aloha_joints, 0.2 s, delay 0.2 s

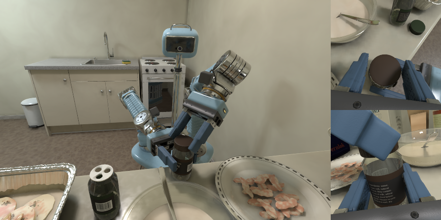R joints -38 44 19 69 100 6 55, 526 356 960, 42 91 0, 91 -42 0, 52. L joints -56 26 -108 55 50 88 131, 527 354 1020, 69 -18 -70, -25 -97 0, 57. Torso joints 240. Camera 834 505 1251, -75 -51 -41, -57 82 3
[-0.979, 0.458, -1.887, 0.963, 0.881, 1.539, 2.289, 0.60, -0.671, 0.770, 0.339, 1.203, 1.754, 0.113, 0.952, 0.56, 0.240]

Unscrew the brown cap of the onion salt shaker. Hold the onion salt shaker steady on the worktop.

[-0.450, 0.425, -1.456, 0.642, 1.072, 1.834, 2.103, 0.18, -0.669, 0.770, 0.342, 1.204, 1.750, 0.112, 0.955, 0.45, 0.240]
